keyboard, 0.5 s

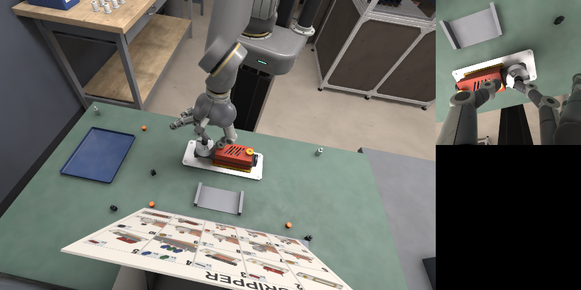R 27 520 405, -1 100 0, -88 -1 48, 26, tips 0 -27 176, 30 124 157, 0 23 177, -30 124 157. Base. Camera 641, 7 80 59, 100 -9 0

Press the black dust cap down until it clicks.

> a1 r16 x26 thumb 0 15 -4 index 0 -8 6 middle 0 -26 -10 ring 0 -9 7
